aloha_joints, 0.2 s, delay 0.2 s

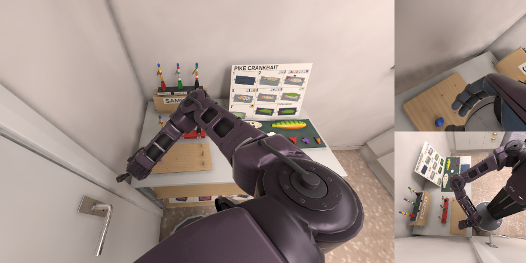R joints 73 15 -119 100 30 -79 123, 457 -4 54, 0 0 -100, 97 -25 0, 20, tips 13 23 105, 20 56 105, 5 55 105, -8 34 55, -18 33 50. Torso joints 807. Base. Head -34 54. Camera 112 -42 668, 49 -33 -81, -56 -83 0
[1.278, 0.259, -2.082, 1.753, 0.528, -1.383, 2.142, 0.25, 0.013, 0.023, 0.105, 0.020, 0.056, 0.105, 0.005, 0.055, 0.105, -0.008, 0.034, 0.055, -0.018, 0.033, 0.050, 0.807, 0.000, 0.000, 0.000, -0.592, 0.942]

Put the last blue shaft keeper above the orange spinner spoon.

[1.256, 0.219, -2.124, 1.677, 0.517, -1.332, 2.168, 0.25, 0.013, 0.023, 0.105, 0.020, 0.056, 0.105, 0.005, 0.054, 0.105, -0.008, 0.034, 0.055, -0.018, 0.033, 0.049, 0.807, 0.000, 0.000, 0.000, -0.592, 0.942]
